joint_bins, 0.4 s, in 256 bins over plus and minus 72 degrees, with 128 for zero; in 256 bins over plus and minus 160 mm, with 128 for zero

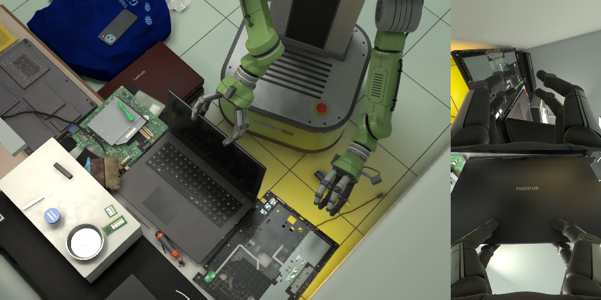R joints -31 -13 0 105 120 75 129, 476 -125 249, 69 -25 -68, 35 94 1, 91, tips 20 -55 146, 18 52 146, -18 51 146, -18 -54 146. L joints 17 -13 31 28 141 -44 30, 544 215 165, 94 -21 -26, 18 -33 93, 34, tips 18 25 147, 18 -25 147, -18 -25 147, -18 25 147. Torso joints 525. Camera 1100 86 1671, -37 -11 -92, -35 94 3

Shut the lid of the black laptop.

129 129 128 127 129 127 127 181 127 129 128 128 128 129 128 129 128 128 129 128 139 131 125 118 123 105 155 69 128 128 128 128 128 128 128 128 128 128 128 128 128
